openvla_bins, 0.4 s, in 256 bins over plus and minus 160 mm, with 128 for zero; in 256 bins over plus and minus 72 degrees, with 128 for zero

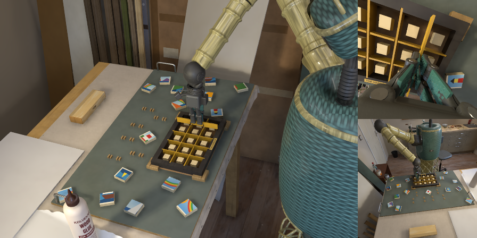R 76 2 1688, 8 77 63, 36 -61 70, 3. Base. Camera 2073, -8 -77 -63

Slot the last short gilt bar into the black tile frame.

129 130 131 128 128 128 0 128 128 128
